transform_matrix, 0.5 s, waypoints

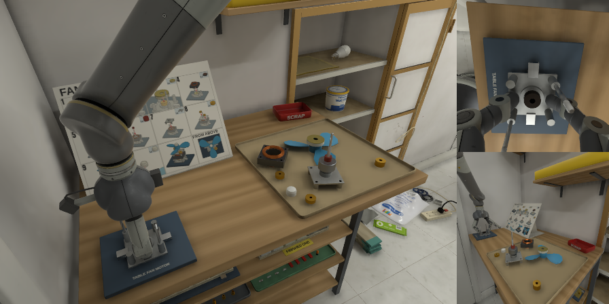R 544 492 42, 3 0 -100, 100 1 3, 39, tips 0 -33 176, 30 125 156, 0 29 178, -30 125 157. Base. Camera 117 463 488, 78 -32 -55, -41 -91 -5
matrix: -0.007 1.000 0.027 0.544 1.000 0.007 0.001 0.492 0.001 0.027 -1.000 0.042; gripper: 0.039; thumb: 0.000 -0.033 0.176; index: 0.030 0.125 0.156; middle: 0.000 0.029 0.178; ring: -0.030 0.125 0.157
base: 0.000 0.000 0.000

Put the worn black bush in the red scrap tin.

matrix: -0.007 1.000 0.028 0.544 1.000 0.007 0.002 0.491 0.002 0.028 -1.000 0.042; gripper: 0.021; thumb: 0.000 -0.024 0.176; index: 0.030 0.125 0.157; middle: 0.000 0.019 0.178
